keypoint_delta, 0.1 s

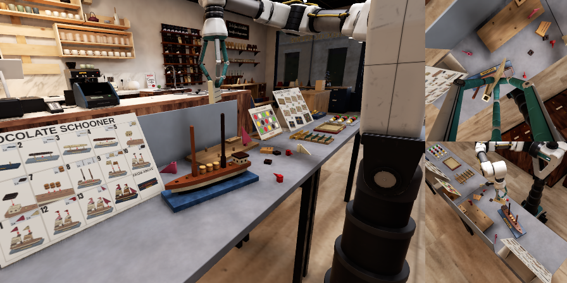R 11 33 776, 0 100 2, 94 1 -35, 2, tips 0 -10 199, 4 4 199, -5 4 199. Base. Camera 386, -1 30 95, 100 3 0

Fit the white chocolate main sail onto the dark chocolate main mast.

R520496452508499504493499496t500511497i488492494m512492495 B500500500
